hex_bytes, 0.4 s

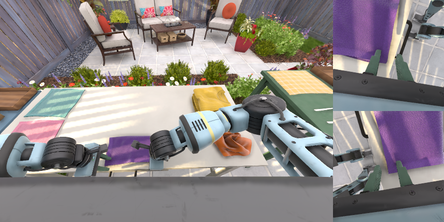R -64 542 148, -25 97 5, -2 -6 100, 34. L -266 542 130, 24 97 8, 9 6 -99, 34. Base. Head 0 52. Camera 1361, 0 78 62, 100 0 0

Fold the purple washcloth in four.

7DC7F888D800800800B057CE80588B800800800B1D800800800800800
